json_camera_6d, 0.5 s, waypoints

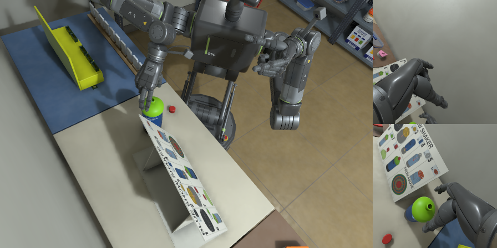R -124 -102 915, -12 54 83, -37 76 -54, 96, tips 15 -13 123, 24 106 124, 7 107 126, -10 40 66, -21 39 59. L 170 -183 649, -98 -7 -19, -5 -84 54, 72, tips 15 12 123, 15 -105 124, 6 -43 74, -10 -40 67, -21 -39 60. Base. Camera 1723, 11 -53 -84
{"right": {"position": [-0.124, -0.102, 0.915], "rotation": [0.923, 0.369, -0.111, -0.367, 0.757, -0.540], "gripper": 0.096, "thumb": [0.015, -0.013, 0.123], "index": [0.024, 0.106, 0.124], "middle": [0.007, 0.107, 0.126], "ring": [-0.010, 0.040, 0.066], "little": [-0.021, 0.039, 0.059]}, "left": {"position": [0.170, -0.183, 0.649], "rotation": [0.201, -0.542, -0.816, -0.045, -0.837, 0.545], "gripper": 0.072, "thumb": [0.015, 0.012, 0.123], "index": [0.015, -0.105, 0.124], "middle": [0.006, -0.043, 0.074], "ring": [-0.010, -0.040, 0.067], "little": [-0.021, -0.039, 0.060]}, "base": [0.000, 0.000, 0.000]}

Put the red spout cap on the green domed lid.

{"right": {"position": [-0.148, -0.165, 0.863], "rotation": [0.923, 0.369, -0.111, -0.367, 0.757, -0.540], "gripper": 0.096, "thumb": [0.015, -0.013, 0.123], "index": [0.024, 0.106, 0.125], "middle": [0.007, 0.107, 0.126], "ring": [-0.010, 0.040, 0.065], "little": [-0.021, 0.040, 0.058]}, "left": {"position": [0.134, -0.168, 0.727], "rotation": [0.058, -0.553, -0.831, 0.035, -0.831, 0.555], "gripper": 0.042, "thumb": [0.015, -0.008, 0.125], "index": [0.015, -0.084, 0.126], "middle": [0.006, -0.043, 0.075], "ring": [-0.010, -0.040, 0.066], "little": [-0.021, -0.039, 0.060]}, "base": [0.000, 0.000, 0.000]}
